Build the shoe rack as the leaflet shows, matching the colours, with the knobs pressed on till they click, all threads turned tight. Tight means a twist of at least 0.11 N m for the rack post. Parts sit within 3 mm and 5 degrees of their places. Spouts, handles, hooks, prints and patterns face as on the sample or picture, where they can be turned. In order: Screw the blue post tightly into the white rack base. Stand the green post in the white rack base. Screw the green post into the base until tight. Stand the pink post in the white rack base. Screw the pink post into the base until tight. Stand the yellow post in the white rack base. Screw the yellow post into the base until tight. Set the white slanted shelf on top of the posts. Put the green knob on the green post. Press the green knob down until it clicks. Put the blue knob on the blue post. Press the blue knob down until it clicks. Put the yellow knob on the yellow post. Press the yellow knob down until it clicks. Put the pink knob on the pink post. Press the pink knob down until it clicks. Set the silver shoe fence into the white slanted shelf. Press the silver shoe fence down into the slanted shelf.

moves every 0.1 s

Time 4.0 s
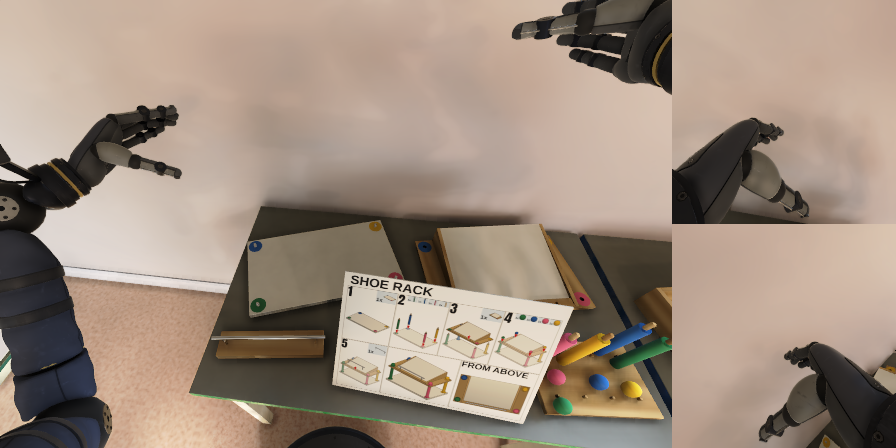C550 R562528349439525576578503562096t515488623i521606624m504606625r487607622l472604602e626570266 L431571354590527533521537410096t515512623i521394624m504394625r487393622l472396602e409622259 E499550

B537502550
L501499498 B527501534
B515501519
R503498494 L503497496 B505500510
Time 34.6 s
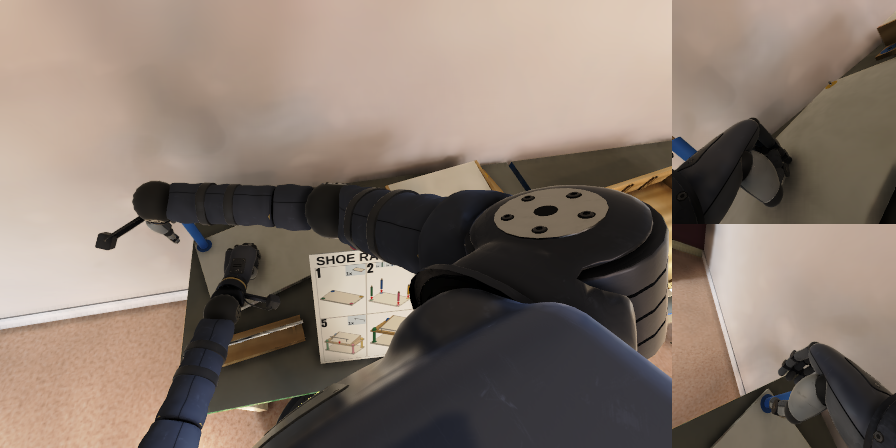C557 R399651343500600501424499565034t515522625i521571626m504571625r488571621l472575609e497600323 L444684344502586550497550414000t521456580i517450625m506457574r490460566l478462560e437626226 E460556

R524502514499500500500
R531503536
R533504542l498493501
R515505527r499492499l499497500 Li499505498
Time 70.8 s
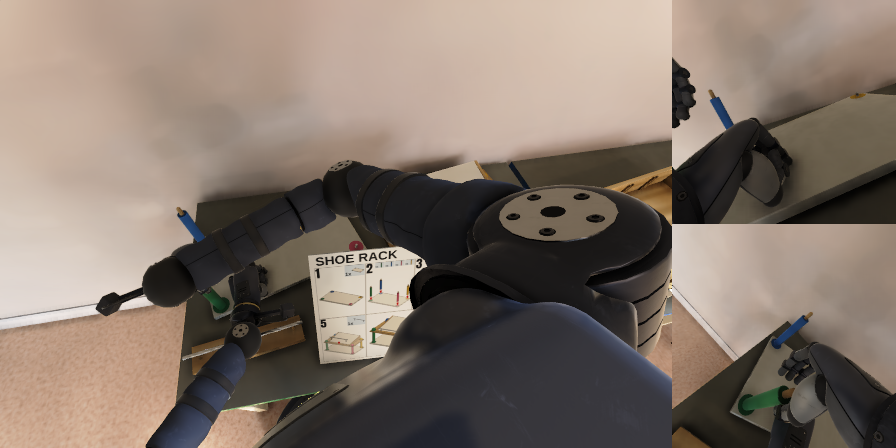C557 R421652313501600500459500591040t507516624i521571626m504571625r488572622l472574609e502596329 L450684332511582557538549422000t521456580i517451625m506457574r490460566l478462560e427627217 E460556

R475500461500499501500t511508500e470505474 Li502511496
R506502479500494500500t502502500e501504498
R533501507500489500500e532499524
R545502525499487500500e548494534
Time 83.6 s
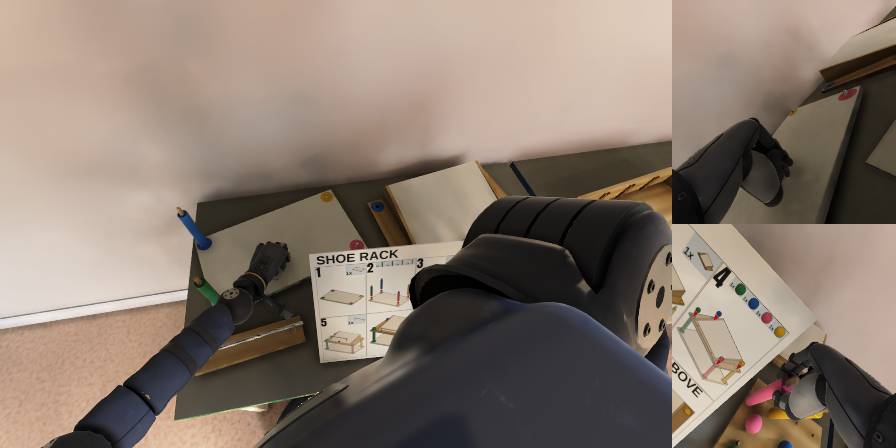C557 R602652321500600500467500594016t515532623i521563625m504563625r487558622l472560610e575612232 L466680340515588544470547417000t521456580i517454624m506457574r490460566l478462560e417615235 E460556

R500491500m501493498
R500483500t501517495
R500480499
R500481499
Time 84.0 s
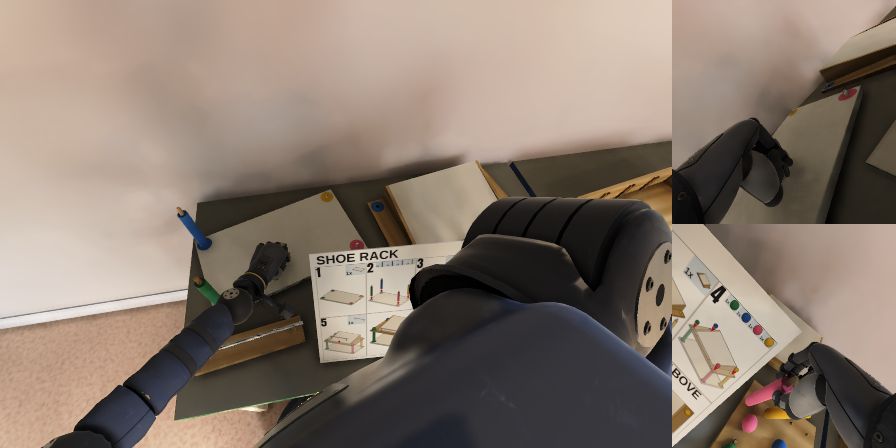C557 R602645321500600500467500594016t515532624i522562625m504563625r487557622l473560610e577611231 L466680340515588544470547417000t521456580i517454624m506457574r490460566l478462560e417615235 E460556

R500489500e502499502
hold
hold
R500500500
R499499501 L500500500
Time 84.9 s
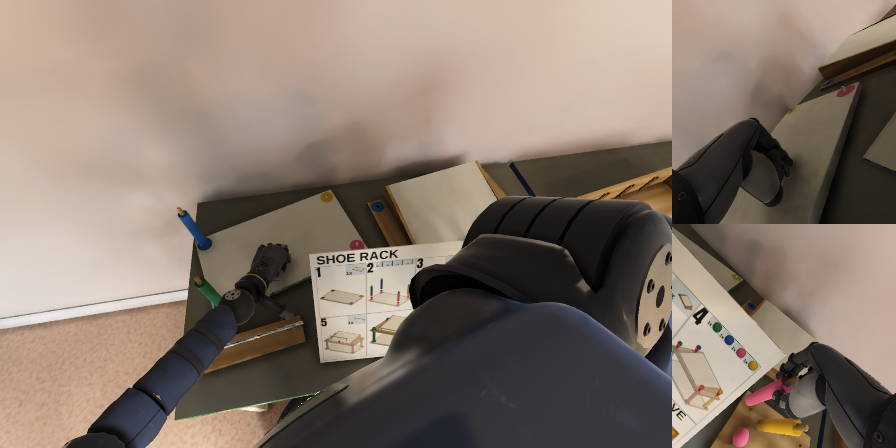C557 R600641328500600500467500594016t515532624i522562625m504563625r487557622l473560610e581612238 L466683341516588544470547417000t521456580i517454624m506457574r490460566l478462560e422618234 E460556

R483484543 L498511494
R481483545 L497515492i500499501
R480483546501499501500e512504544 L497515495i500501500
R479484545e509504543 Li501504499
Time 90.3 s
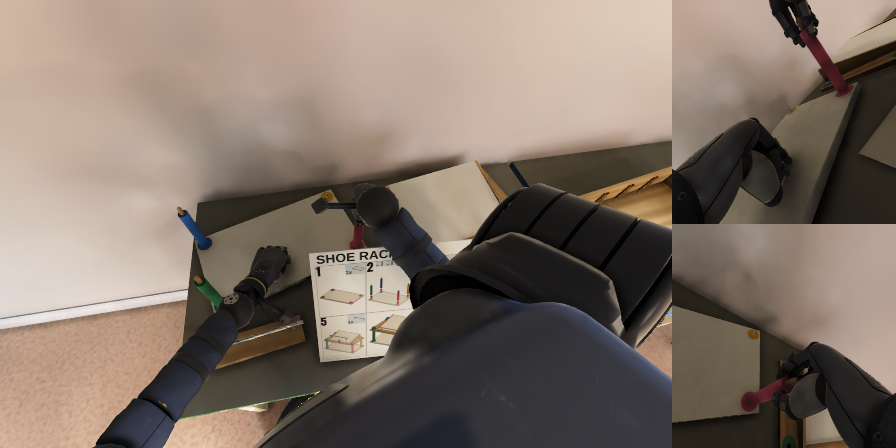C557 R513650354499600504503496600016t515531624i521561625m504562625r487557622l473560610e565627271 L465684340517587547471549418000t521456580i517451625m506457574r490460566l478462560e424620232 E460556

R500503502499501500500 Li505523488
Li505522489
Li505522489
R499501502 Li505523488
hold
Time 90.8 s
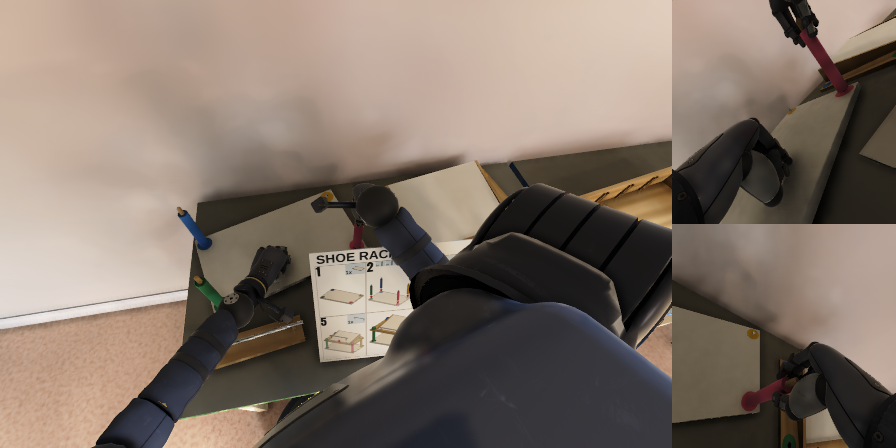C557 R513650354499600503504497600016t515531624i521561625m504562625r487557622l473560610e564628271 L465684340517587547471549418000t521456580i517451625m506457574r490460566l478462560e424620232 E460556

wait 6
Rt500512497i500493498m500495498
Rt500504499i500498499m500499499 Li505524488
Rt500499500i500501500m500501500r500501500l500501500
Rt500498500i500502500m500502500r500503500l500503500
R499501501t500497500i500504500m500504500r500504500l500504500 Li505522489
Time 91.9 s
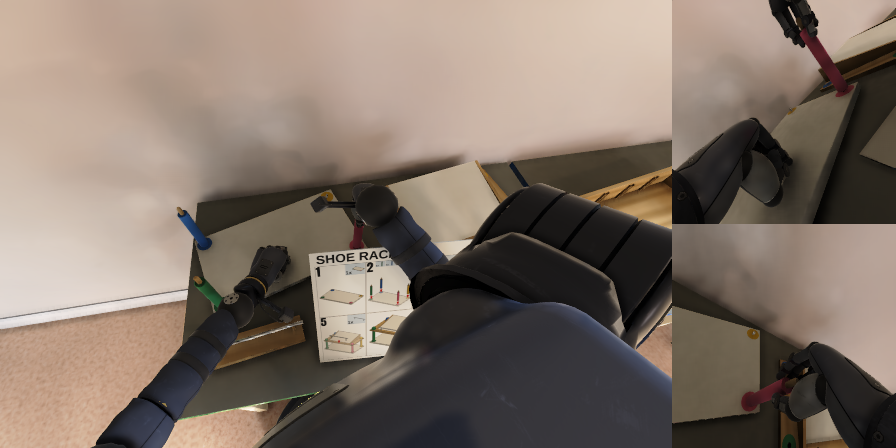C557 R513650354499600503504497600019t514529624i521563625m504563625r487559622l473561610e564628271 L465684340517587547471549418000t521456580i517453624m506457574r490460566l478462560e424620232 E460556

Rt500496500i500505500m500506500r500506500l500506500
Rt501494500i500507500m500507500r500510500l500512500
Rr500510500l500509500 Li505521489
Rl500507500 Li504520489
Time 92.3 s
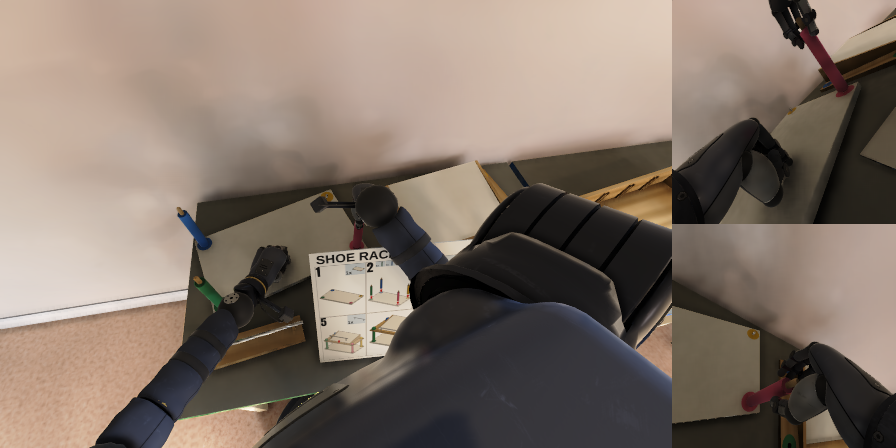C557 R513650354499600503504497600032t515523624i522570625m504570625r487569622l473572610e564628271 L465684340517587546471549418000t521456580i517453624m506457574r490460566l478462560e424620232 E460556

Rt500499500 Li504520490
R503501503499499500500i499501500l500501500
R514504509498493499500
R517505513497489499500 Li505521489
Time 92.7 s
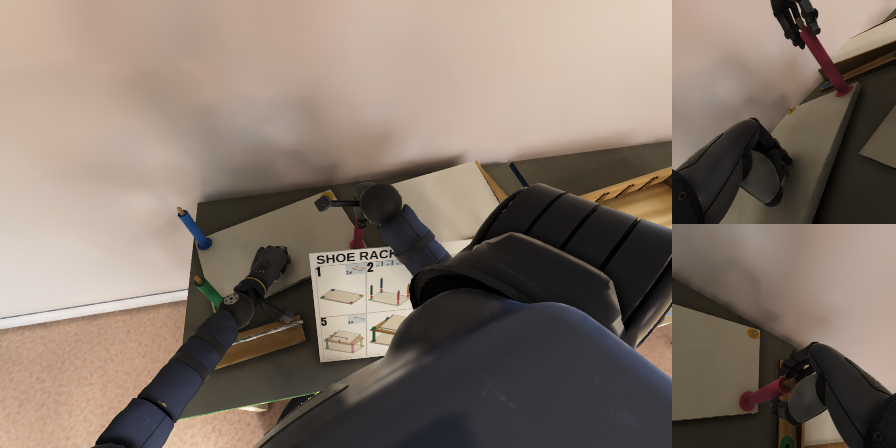C557 R516650355500600502499498600034t515522624i521571625m504571625r487572622l473574610e568626272 L466684340517587546471549418000t521456580i517452625m506457574r490460566l478462560e424620232 E460556

R492504510
R464502500499498500500
R453500481
R463500471t504505500 Li505521489
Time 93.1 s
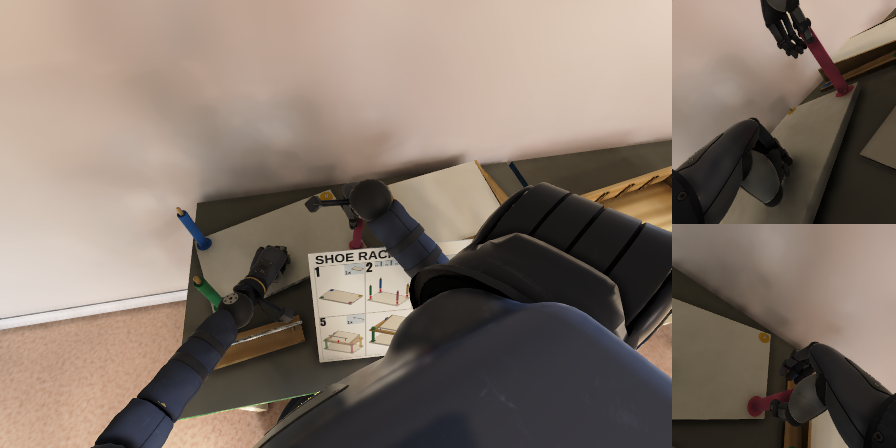C557 R508651355500600500492500600037t513520624i521571625m504571625r487572622l473574610e561628275 L465684340516587547471549418000t521456580i517452624m506457574r490460566l478462560e423620232 E460556

R500500480
R534501496t500501500e530490488 Li505522489
R548501503l498496500e539485490 Li505522488
R545501507r500494499l499497500 Li505521489
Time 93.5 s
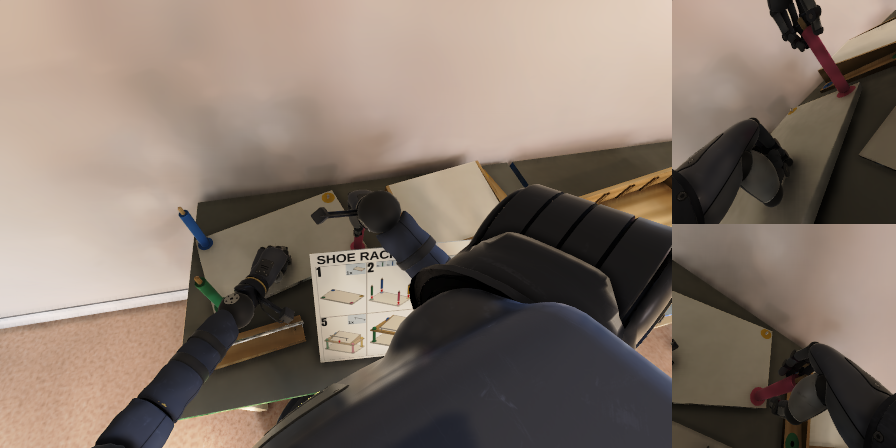C557 R514651349500600500492500600037t515523624i521572625m504576626r487573622l473575610e570625269 L466683340517587546471550418000t521456580i518454624m506457574r490460566l478462560e424620232 E460556

R522502520i500499500m500495499l499499500 Li504519490
R496501530i500497500
R473500521
R460501502 Li504518491
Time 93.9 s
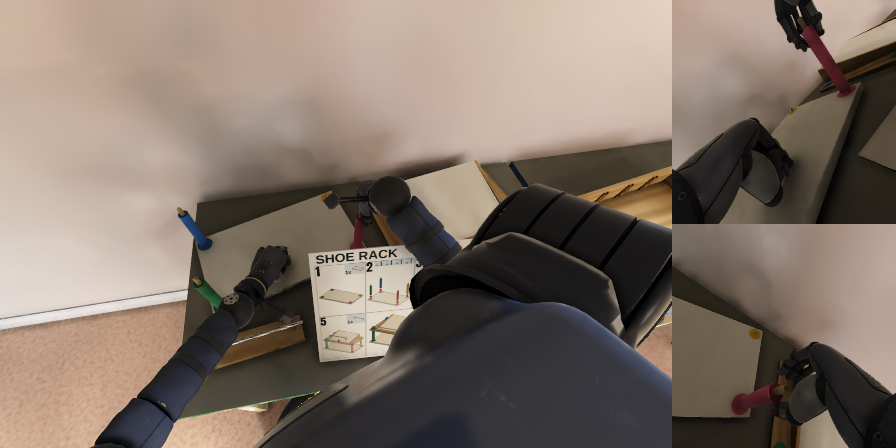C557 R515651357500600500493500600038t507518624i521571625m504571625r488572622l472574610e569625276 L465683340517587546471549418000t521456580i518456623m506457574r490460566l478462560e423620232 E460556

R455501481t508504500 Li503516492
R464500471t513511500
R499501481t503504500 Li504517491
R533501496t500501500e531490488
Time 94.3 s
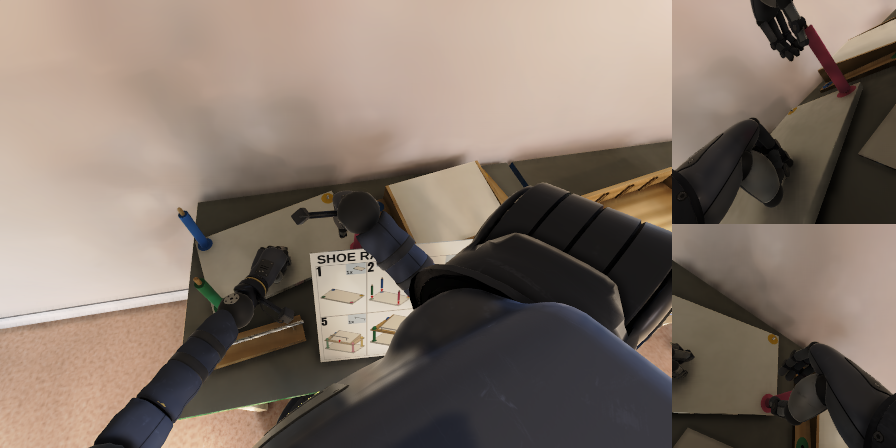C557 R505651349500600500493500600033t516523624i521571625m504571625r488572622l473575609e564628272 L466684340517587546471549418000t521456580i518455623m506457574r490460566l478462560e424620232 E460556

R548502505 Li503516492
R544502509 Li503515492
R521501521
R495500530 Li503513493
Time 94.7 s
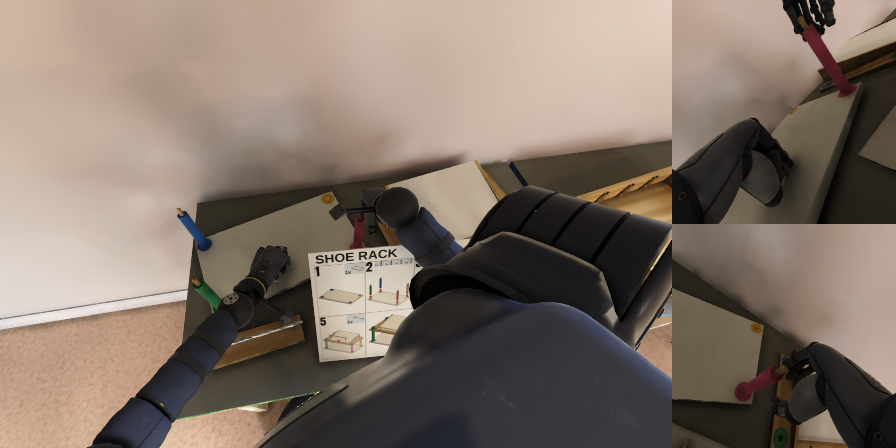C556 R519651353499600500492500600034t515523624i521571625m504571625r488572622l472574610e574623272 L465683340517587546471549418000t521456580i518456623m506457574r490460566l478462560e422620233 E460556

R473501522 Li502512494
R461502503
R456501481t509504501 Li502511494
R461500470t518510502e480507487 Li502511495
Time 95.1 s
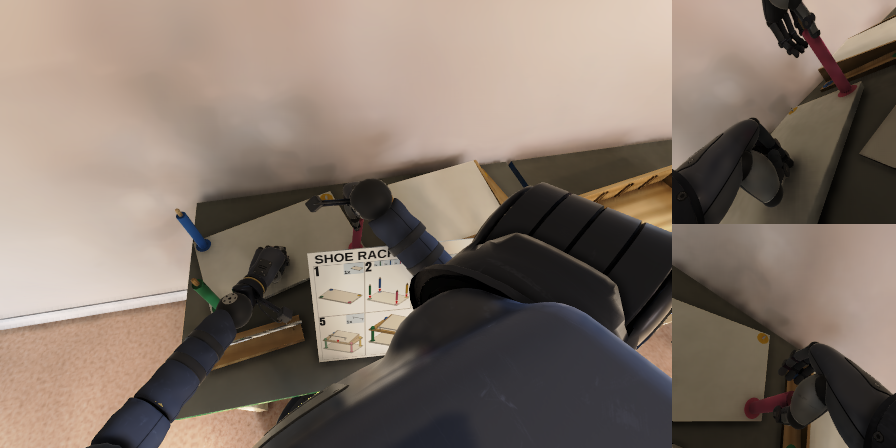C557 R506651354500600500492500600038t511518624i521571625m504571625r488572622l472574610e563628277 L464683340516587546471549418000t521456580i518456623m506457574r490460566l478462560e422620232 E460556

R497501481t506505500 Li502510495
R533502497t500501500 Li502510495
R549502505 Li502510495
R544502510 Li502509496
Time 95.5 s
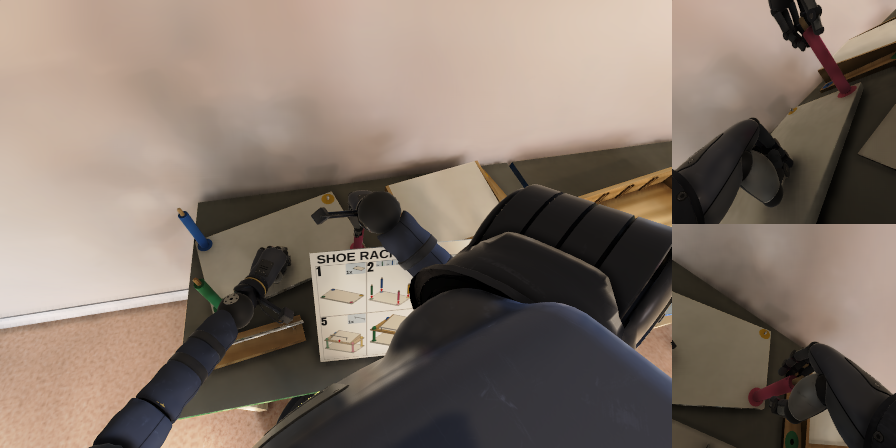C557 R514651349500600500492500600035t516523625i521572625m504573625r488572622l472574610e572624271 L465683340517587546471549418000t521456580i518456623m506457574r490460566l478462560e423620232 E460556

R520502522 Li502509496
R494501530
R473501522 Li500508496
R462502503
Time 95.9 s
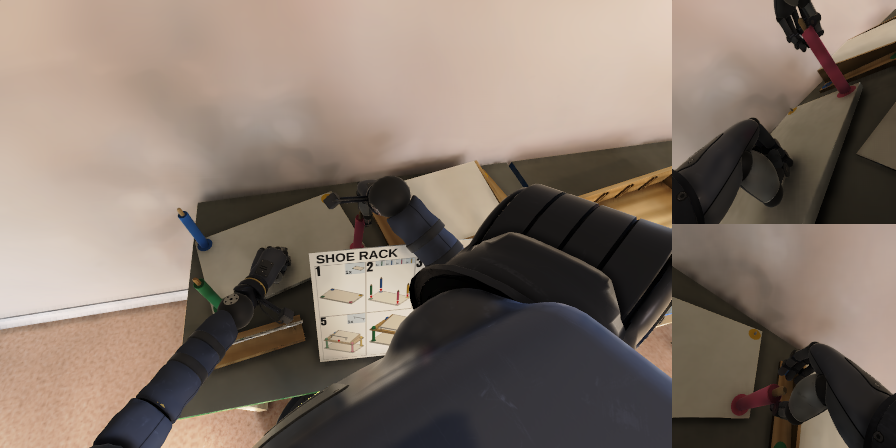C557 R515651358500600500493500600038t508519624i521571625m504571625r488572622l472574610e571625278 L465684340517587546471549418000t521456580i518455624m506457574r490460566l478462560e423620232 E460556

R456501481e473511499 Li501507497
R463500471t514510500e481508489 Li501507497
R498501481t504504499
R533502497t500501500
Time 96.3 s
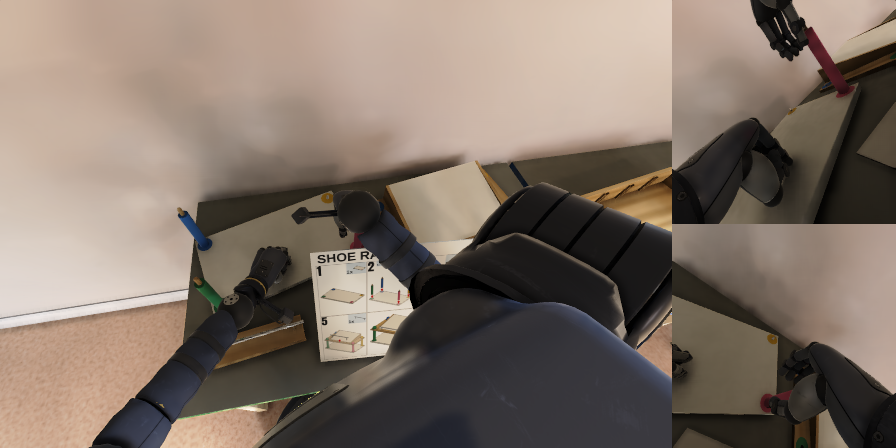C556 R505651349500600501493499600033t516523624i521571625m504571625r488572622l473576609e566627275 L467683340518587546471549418000t521456580i517453624m506457574r490460566l478462560e424620232 E460556

R548503505
R543503507r499496499
R511502512
R483501516
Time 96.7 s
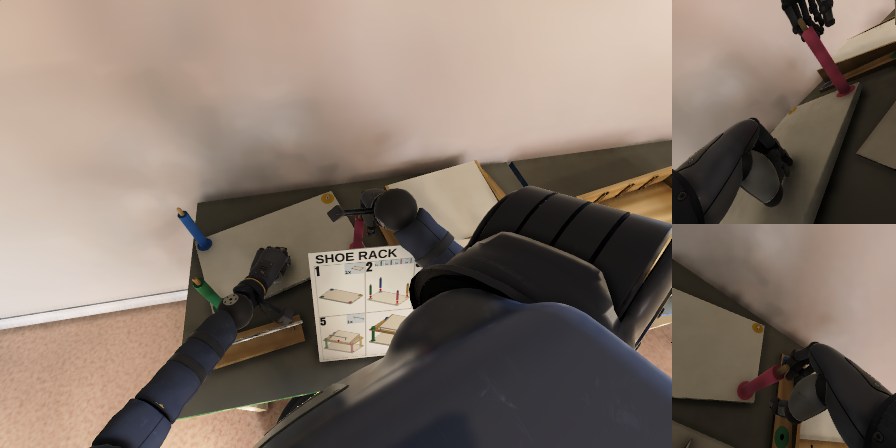C556 R517651351499600500492500600034t515523624i521572625m504571625r487572621l472574610e574623272 L465683340517587546470549418000t521456580i517453624m506457574r490460566l478462560e422620232 E460556

R481501513 Li501508497
hold
Li501507497
hold
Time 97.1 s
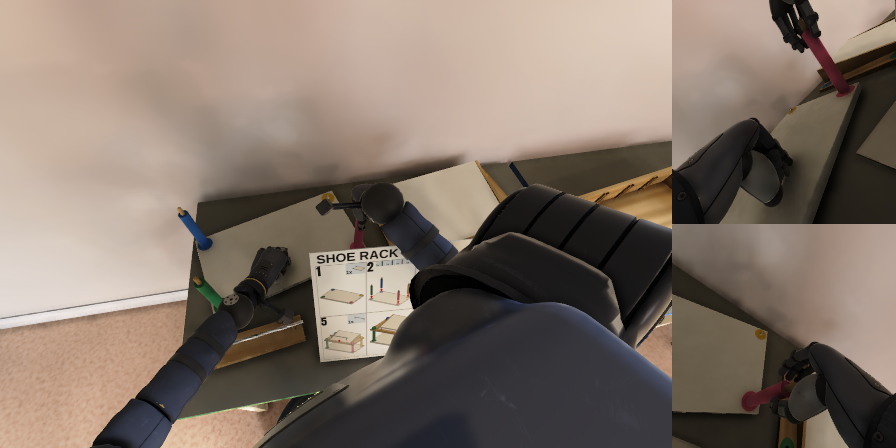C557 R513651354500600500493500600034t515522625i521571625m504571625r487572621l472574610e571625276 L466684340517587546471549418000t521456580i517453624m506457574r490460566l478462560e423620232 E460556

hold
Li501508497
hold
R499502502 Li501507497
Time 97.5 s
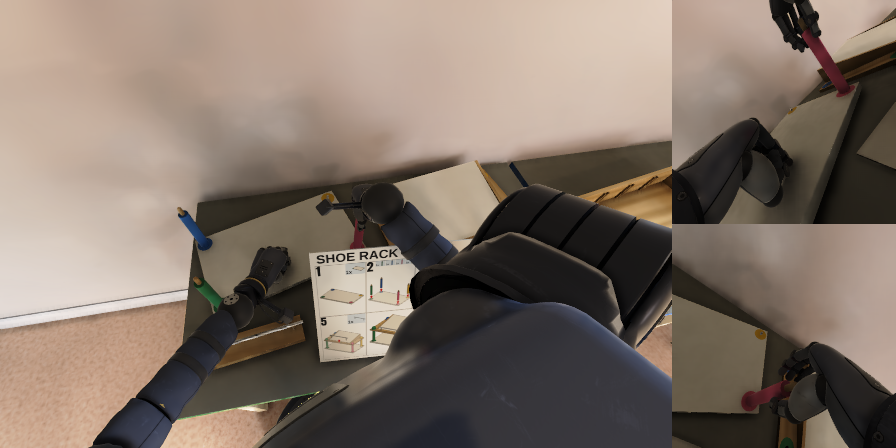C557 R513651354500600500493500600034t515522625i521571625m504571625r487572621l472574610e571625275 L466684340517587546471549418000t521456580i517453624m506457574r490460566l478462560e423620232 E460556

Li501506498
R499502503 Li501507497
hold
hold
R494502505
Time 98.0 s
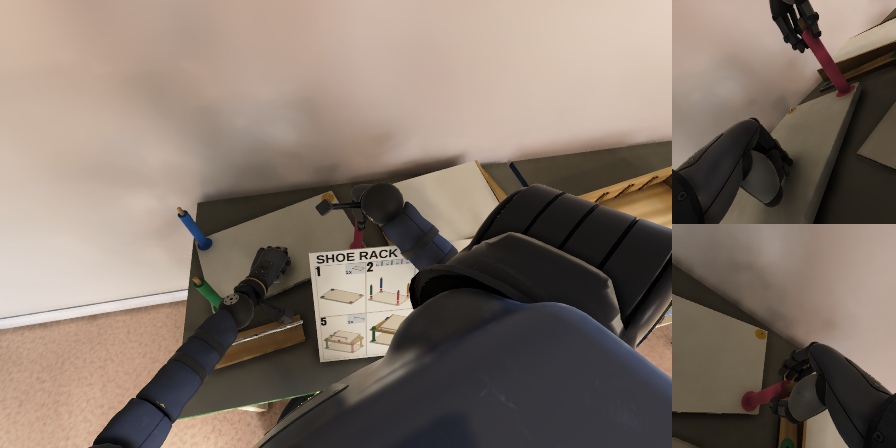C557 R513651354500600500493500600034t515522625i521571625m504571625r487572621l472574610e571625275 L466684340517587546471549418000t521456580i517454624m506457574r490460566l478462560e423620232 E460556

R485503509
R474503498
R467502478e481507493
R485501475e497502486
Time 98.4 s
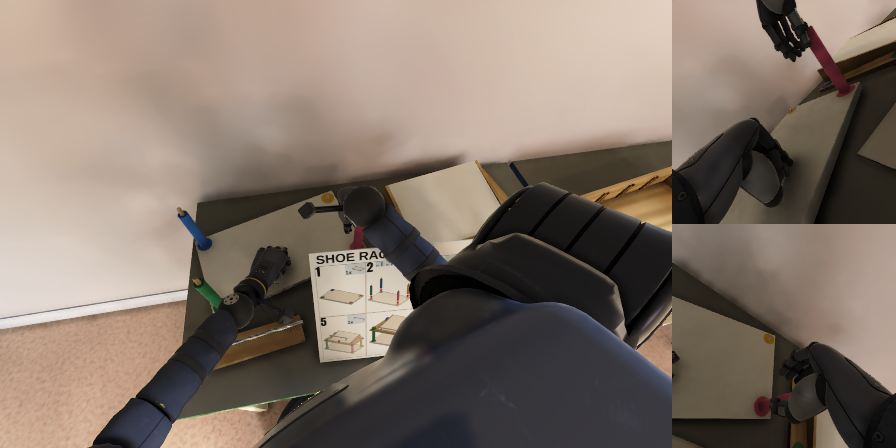C557 R503652350500600500493500600034t515522625i521571625m504571625r487572621l472574610e564627276 L466684340517587546471549418000t521456580i518454624m506457574r490460566l478462560e423620232 E460556

R519500489e520493486
R543502501e535486487
R551502505l499495500e539482487
R536502514l500499500e524488499
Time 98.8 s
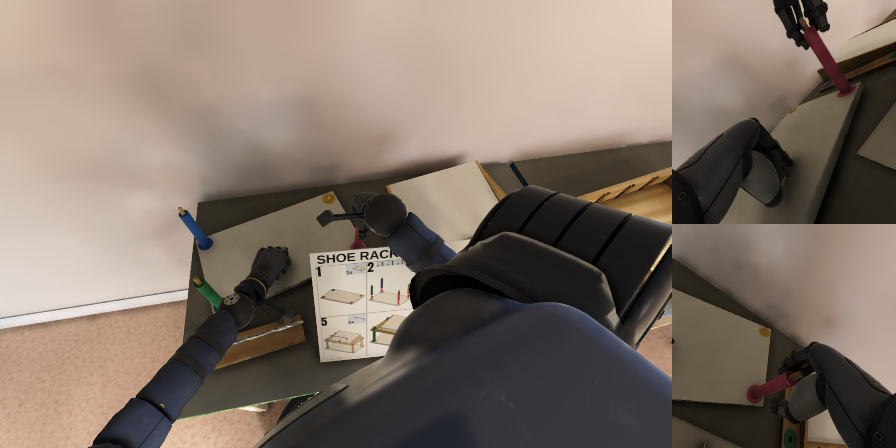C557 R516651348499600501492499600038t515522625i522576626m504574626r487573621l473574609e576623270 L466683340517587546471549418000t521457580i518455623m506457574r490460566l478462560e423620232 E460556

R511502528e502498519 Li501505498
R484502528 Li501504498
R465502513
R458501491 Li500503498
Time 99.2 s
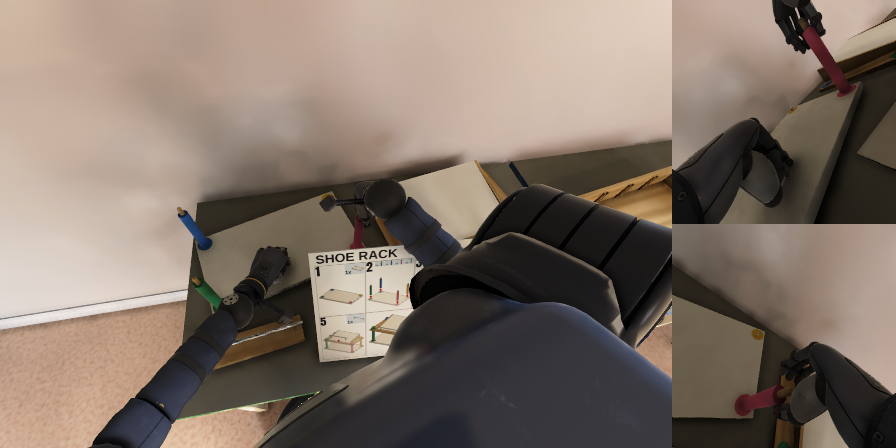C557 R513652356501600500493500600039t503517624i521571625m504571625r487572621l473574609e571624279 L465684340517587546471549418000t521457580i518455624m506457574r490460566l478462560e422620232 E460556

R455501472t514506501 Li500502498
R481501474500497500500t510505500 Li500502499
R520501489500491500500t502501500 Li500501499
R545502503499488500500t499500500e556474495 Li500500499
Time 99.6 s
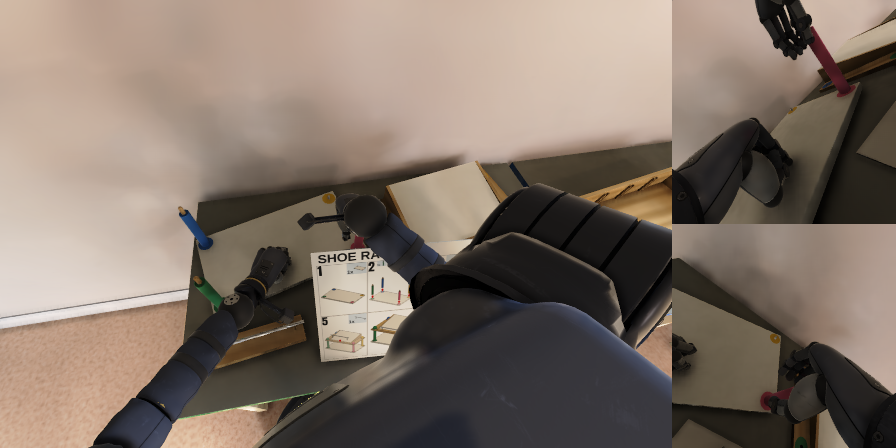C557 R507652347500600501486499599033t517523625i521571625m504571625r488573622l474577609e572625274 L467684340518587546471549418000t521456580i517453624m506457574r490460566l478462560e424620232 E460556

R553502511499487500500l498497500 Li499500499
R531502514500487499500 Li499499500
R495501513500487499500
R479501510500490500500i500497500 Li499498500
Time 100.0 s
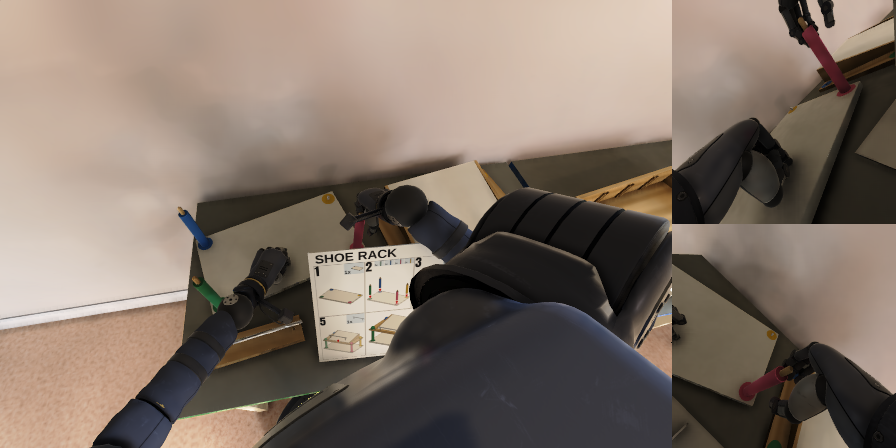C556 R516652351500600500466500594034t515522625i521572625m504571625r487572621l473574609e586616279 L465684340517587546470549418000t521456580i517453624m506457574r490460566l478462560e422620232 E460556

R486501507i500499500 Li499498500
R497501503 Li499497500
Li499496500
hold
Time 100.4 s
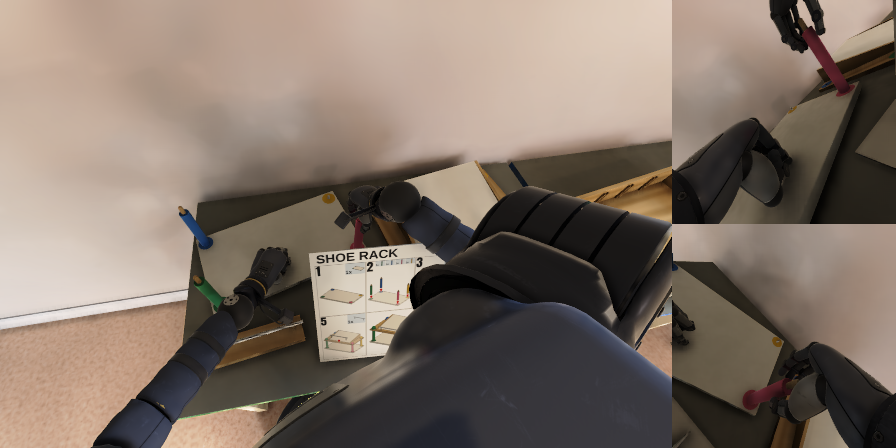C556 R513652352500600501462499593034t515522625i521571625m504571625r487572621l473574609e585616281 L465684340517587546470549418000t521456580i517451625m506457574r490460566l478462560e423620232 E460556

Li499497500
Li499497500
hold
hold
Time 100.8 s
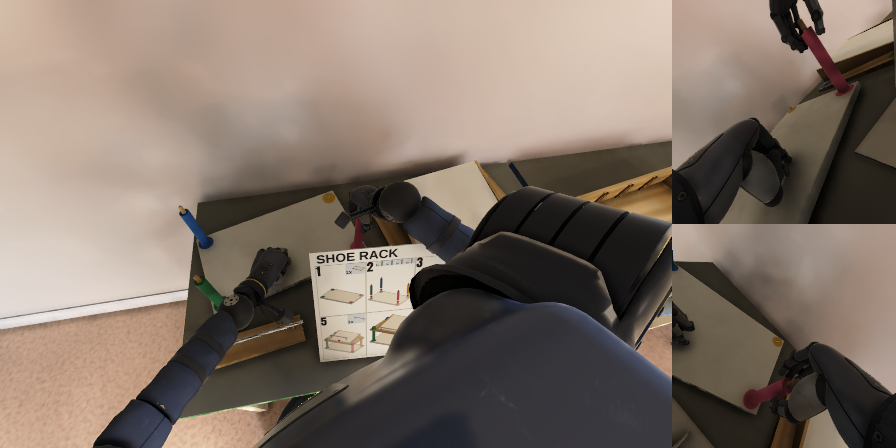C557 R514652352500600501462499593034t515522625i521571625m504571625r487572621l473574609e586616281 L466684339517587546470549418000t521456580i517449625m506457574r490460566l478462560e423620232 E460556

Li499498500
hold
hold
hold
Li499500499
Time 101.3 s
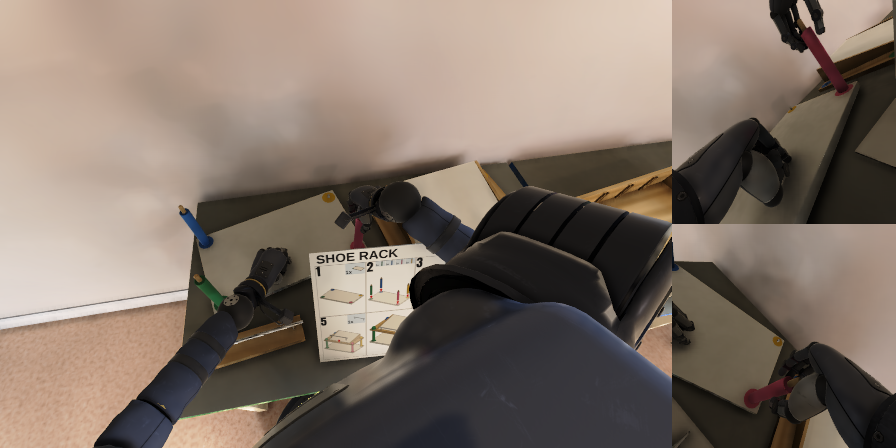C557 R513652352500600501462499593034t515522625i521571625m504571625r487572621l473574609e585616281 L465684339517587546470549418000t521456580i516448626m506457574r490460566l478462560e423620232 E460556

hold
Rt500505500i500496500m500496500r500496500l500496500
R500500502i500495500l500495500
R501499502t500506500i500495500m500496500r500495500l500495500 Li500502499
Rt500505500i500495500m500495500r500495500l500495500
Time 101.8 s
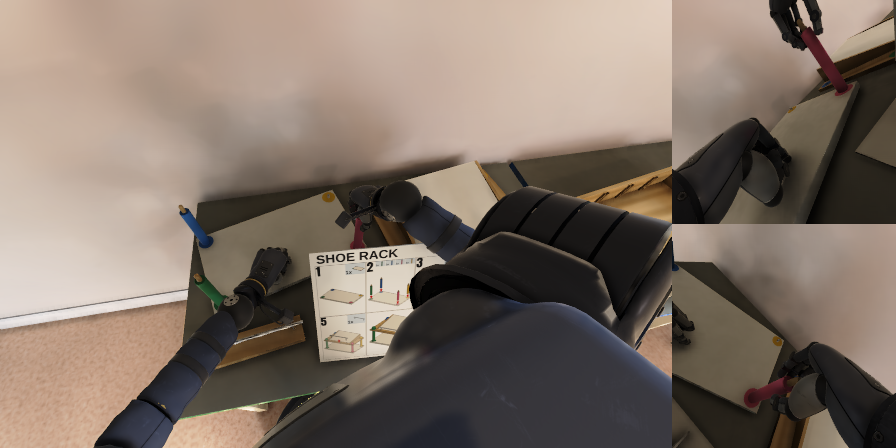C557 R514651352500600501462499593025t515527625i521566625m504568625r487568621l473569609e586616281 L465684340517587546470549418000t521456580i516447626m506457574r490460566l478462560e423620232 E460556

Rt500505500i500495500r500495500l500495500
Rt500505500i500499500m500501500r500495500l500495500 Li500503499
R499501501t500505500m500501500r500495500l500495500
Rt500506498i500495498m500497499r500495500l500496500 Li500503498
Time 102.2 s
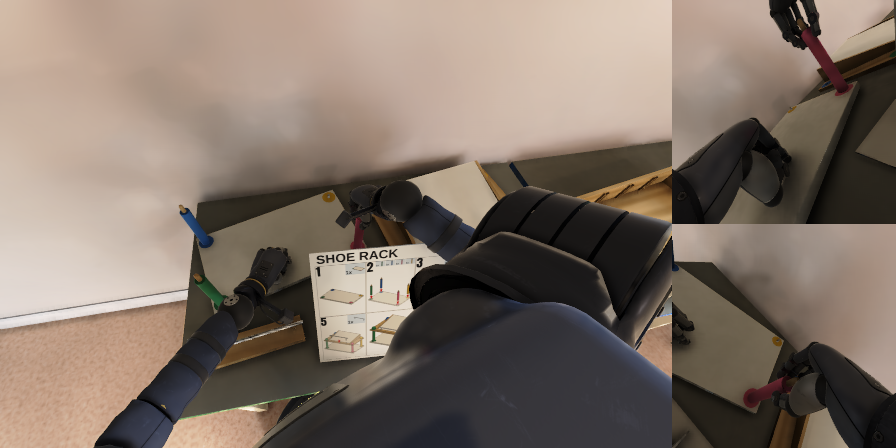C557 R514651352500600501462499593019t515532625i521565626m504567626r487562621l473564609e586616280 L466684340517587546470549418000t521456580i516447626m506457574r490460566l478462560e423620232 E460556

Rt501518493i499486496m500491497l500497500 Li500504498
R499501502499502500500t503529486i499479493m500488496 Li500504498
R499501502499503500500t504533484i499479492m501488495
R500501502500505500500i499479492 Li500504498
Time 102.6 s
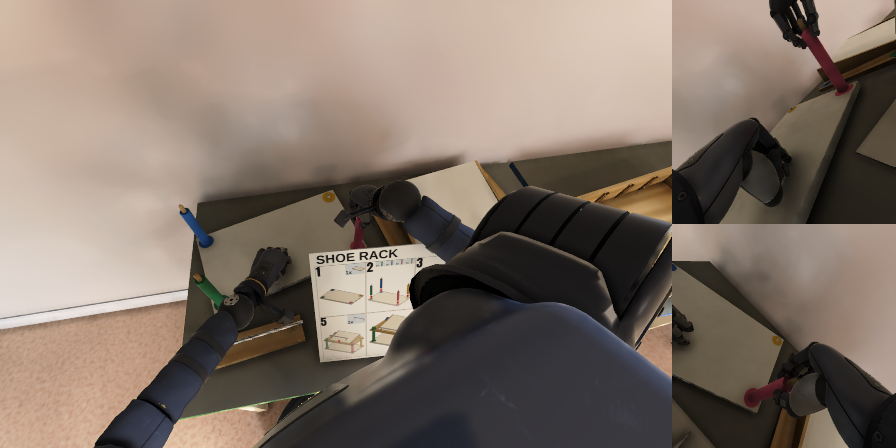C557 R514651352500600500464500593014t515535624i522563625m503565625r487558621l473560609e585617280 L465684340517587546470549418000t521456580i516448626m506457574r490460566l478462560e423620232 E460556

R500500502500508500500t504525489i498483494m501490496 Li500505498
R499500502500510499500t503523490i498484494
R499501502500512499500t504527488i498482493
R500501502499515500500t506531486i499481493m500488496 Li501506498
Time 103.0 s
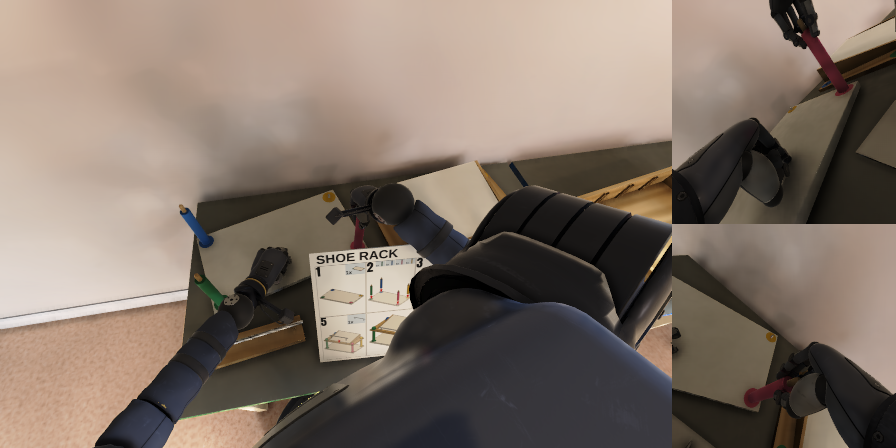C557 R514651352500600501478499598015t513534624i521562625m504566625r487558621l473560609e580620278 L466684340517587546470549418000t521456580i516448626m506457574r490460566l478462560e424620232 E460556

R500500502499516500500t507533484i499481492
R501501502500517499500m501487495
R501501502500517499500t509532485i498482493 Li501506497
R501500502500517500500
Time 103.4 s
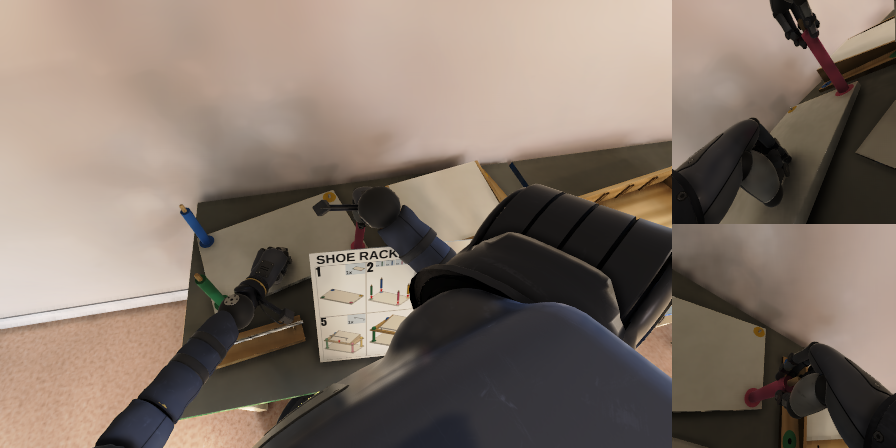C557 R514651352500600500503500600014t511535623i523560625m505566626r487558621l473560609e570625275 L466684340517587546470549418000t521456580i517448626m506457574r490460566l478462560e424620232 E460556

R501500502499517500500e480508499 Li501507497
R501501502499517499500t513532484m500485494
R501500502500517499500 Li501507497
R502500502500517500500t516533484i498485494
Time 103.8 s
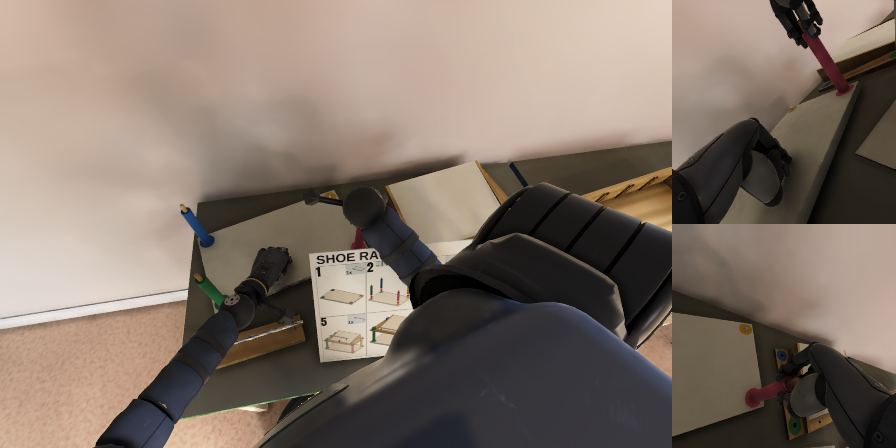C557 R513651352500600500527500596013t508535623i522558624m505567626r487558621l473560609e561629274 L466684340517587546470549418000t521456580i517449625m506457574r490460566l478462560e424620232 E460556

R502500502499516500500e486504505
R502500502499511499500t518533484i498487495
hold
Rt520533483m499483493
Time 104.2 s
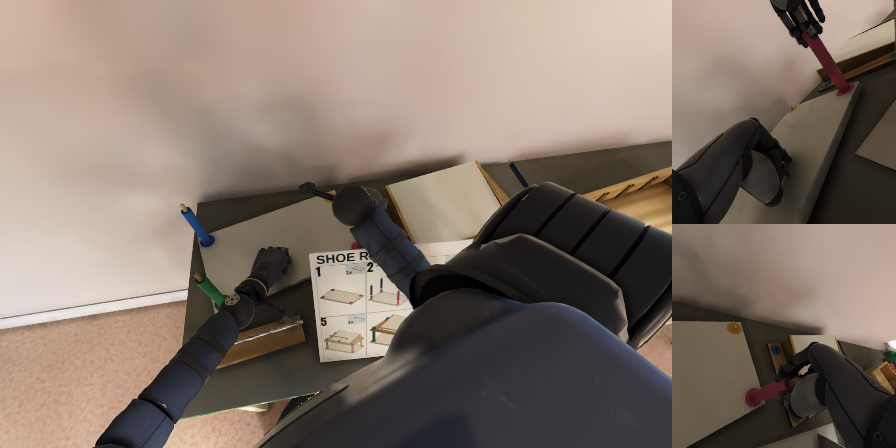C557 R513651352500600500541500591012t507535623i523557624m505567626r487558621l473560609e557630275 L466684340517587546470549418000t521456580i517449625m506457574r490460566l478462560e424620232 E460556

hold
R500501502500500500500t521533483i497487494
hold
Rt522533483m501484494
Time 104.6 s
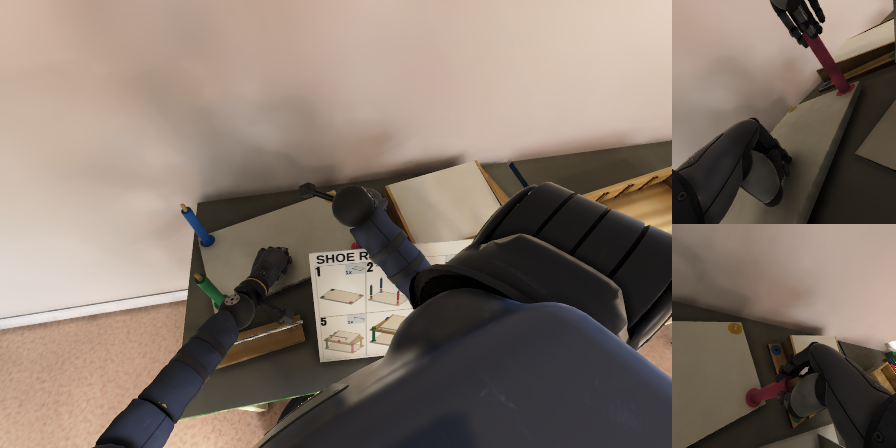C557 R513651352499600500541500591012t508535623i522557624m503567626r487558621l473560609e557630275 L466684340517587546470549418000t521456580i517449625m506457574r490460566l478462560e424620232 E460556

hold
R499501502500500500500
hold
Rt496520490i499485494m502487496r500498500l500498500
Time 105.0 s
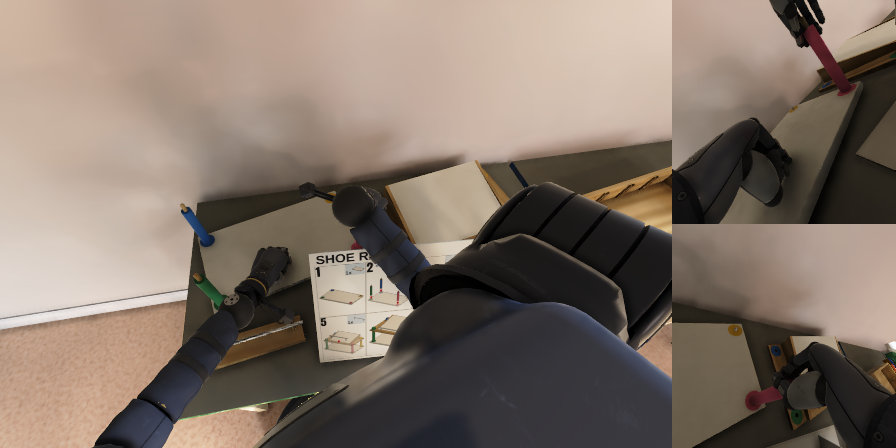C557 R513651352499600501541500591000t530557614i520554623m503562625r487558621l473560609e557630274 L466684339517587546470549418000t521456580i517451625m506457574r490460566l478462560e423620231 E460556

Rt491511494l500497500
Rr500497500
Rt494507495i500488495m501490496l500498500 L494513497i500504498
R500500500499497499500t492498500i500496499m501495498r500503501l499503500 L494504498i500503498
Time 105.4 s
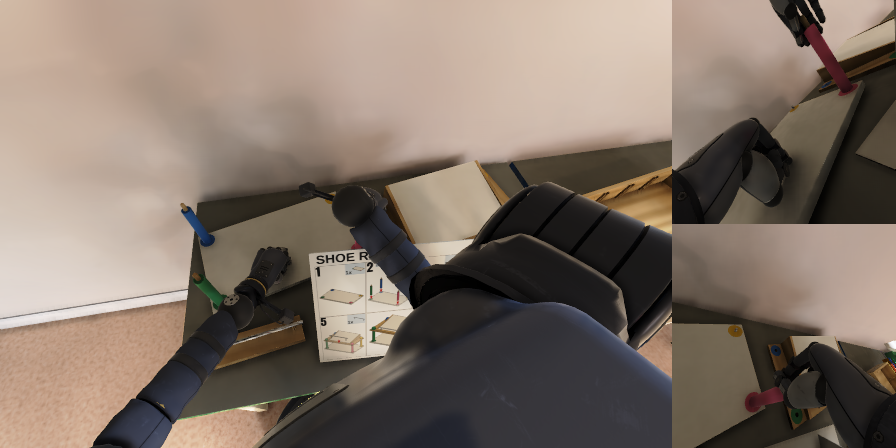C557 R513651352499600501541500591000t529556615i519553623m504559625r487555621l473557609e557630275 L466684339517587546470549418000t521456580i517451625m506457574r490460566l478462560e423620232 E460556

R502500501499492499500t492479506i500510502m500505499r500510501l500508500 L495494498
R501500500499489500500t490466508i500519504m500512501r500512500l500512500 L496486499i500502499
R500499499500489500500t490467507i500520504m500513502r501509499 L499482499i500500499
R501500498500490500500t490476504i501512502r500509499l500510500 L500488499
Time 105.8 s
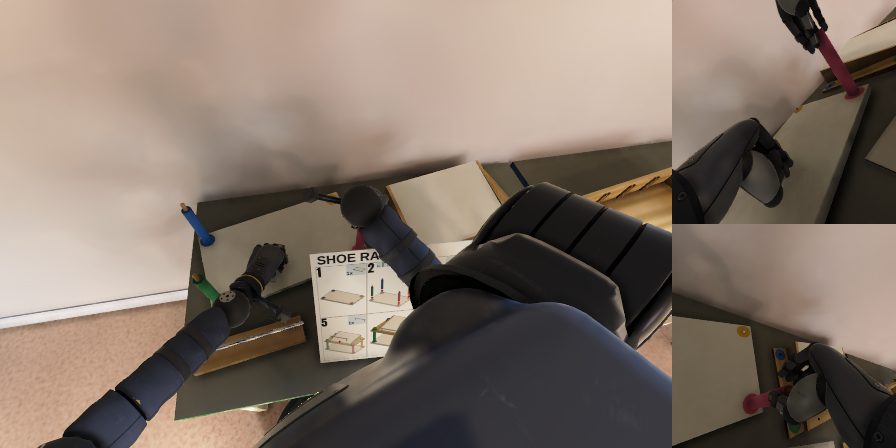C557 R514651352500600500527500596031t520525622i519571627m504570625r488567621l473569609e562628275 L465678338516588545470547417000t521457580i518455623m506457574r490460566l478462560e415615233 E460556

R501502499500489500500t491486502i501504500r500506500
R500503500500486500500t496496501i501500499
R499504500500483501500t500502501
R500504499500483501500t502505500i501500499
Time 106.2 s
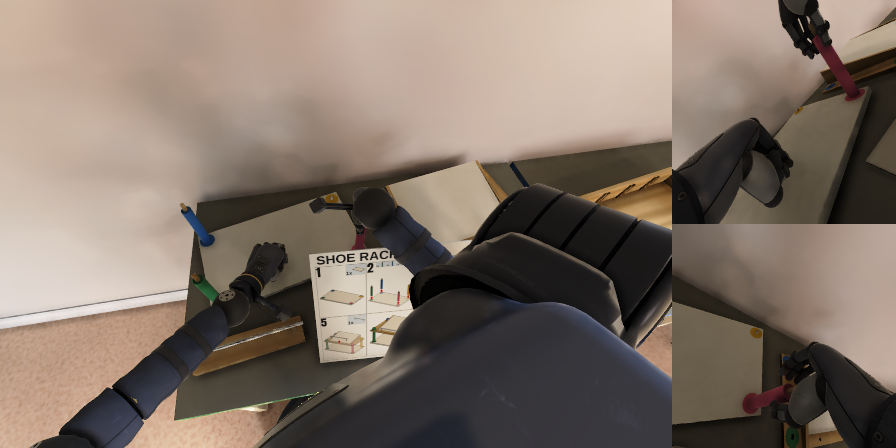C557 R514653352500600500504500600039t514518624i520572626m504571625r488572622l473574609e570625275 L465678338515588544470547417000t521457580i518456623m506457574r490460566l478462560e414614234 E460556

R500503497500486500500
R501501493t500502501i501499499
R502501489500500500500
R502501487500504500500e502499488
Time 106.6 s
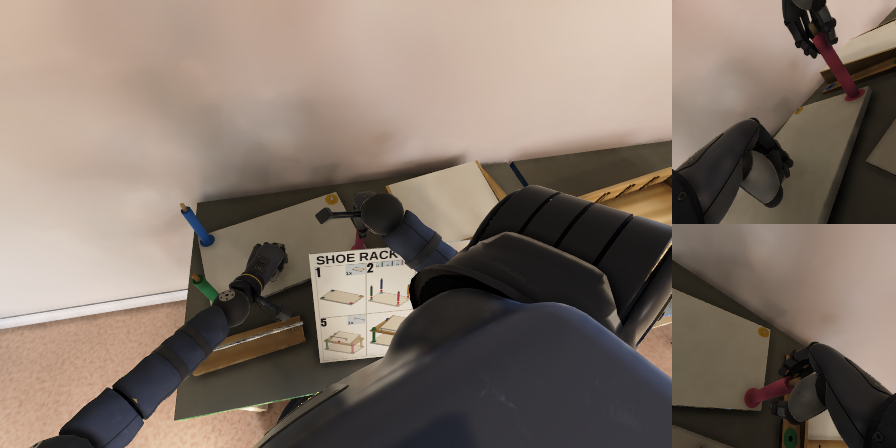C557 R514653348500600500497500600035t515521625i521571625m504571625r488572622l473575609e575623273 L465678338515588544470547417000t521457580i518456623m506457574r490460566l478462560e414614234 E460556

R502500486500505500500t500501500e500500488
R501500491e499501492
R501501496500501500500m500498499e500501497
hold
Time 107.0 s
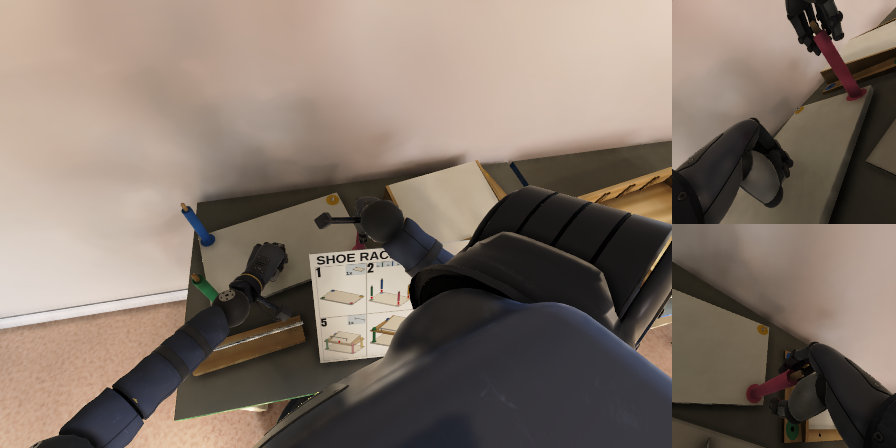C557 R515653345500600500500500600037t515522625i521574626m504574626r488572622l473574609e575623270 L465678338516588544470547417000t521457580i518456623m506457574r490460566l478462560e414614234 E460556

Rm500497499
R500500499t500496500i500501500m500500499r500504500l500503500 L500499500
R499498502 L498497506500498500500
R499495505m500500499 L497494514500495500500
R499487504i500501500m500501500 L495491524500492500500
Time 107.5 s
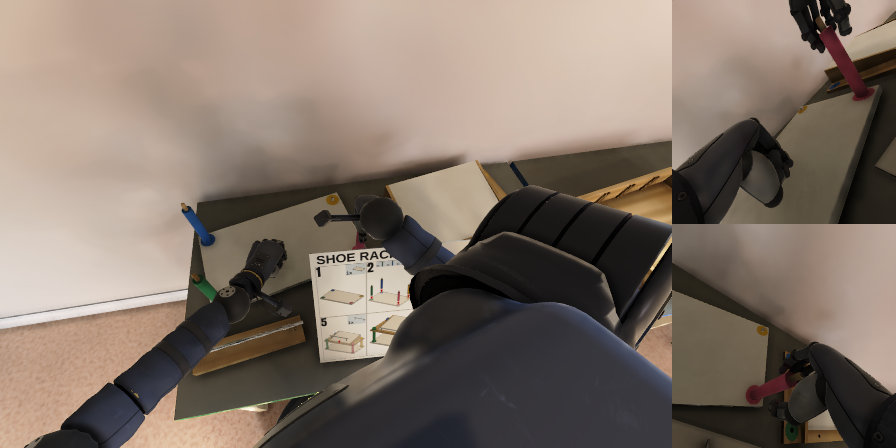C557 R514652347500600500501500600041t515519625i521574626m504574625r488576622l473577609e575623271 L464677341514588545473547416000t521457580i518456623m506457574r490460566l478462560e414613236 E460556

R500478502 L493490530500491500500
R500471501 L493498527500490500500
R503468501 L495508520500491500500
R518470505500501500500 L498514510500494500500
